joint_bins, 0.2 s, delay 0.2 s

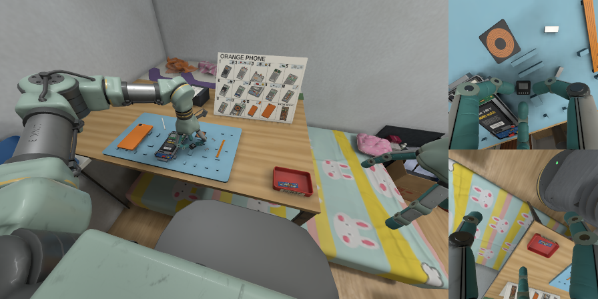R joints 113 67 -86 130 -113 130 109, 334 -308 198, 0 0 -100, 0 100 0, 142, tips 0 -82 147, 71 41 147, -71 41 147. L joints 99 48 -108 101 -114 93 -65, 499 273 26, 0 0 -100, 1 -100 0, 33, tips 0 25 132, 21 -12 132, -21 -13 133. Torso joints 246. Base. Camera 101 20 500, 64 17 -75, 26 -97 0

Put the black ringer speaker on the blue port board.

128 128 128 128 128 128 128 255 128 128 128 128 128 128 128 128 128 126 128 128 128 127 127 129 60 128 128 128 128 128 128 128 128 128 128 128 128 128
